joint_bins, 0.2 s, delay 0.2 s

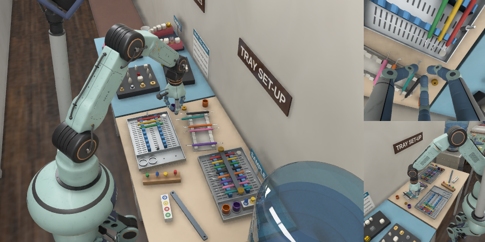R joints -41 31 99 -6 45 -46, 364 339 79, -3 0 -100, -3 100 0, 19, tips 0 -23 147, 13 7 146, -13 7 147. Torso joints 272. Base. Camera 212 -934 1168, 10 73 -67, 99 -16 -2

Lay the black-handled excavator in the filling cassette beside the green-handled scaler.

134 146 95 130 142 126 35 128 128 128 128 128 128 128 128 128 128 128 128 128
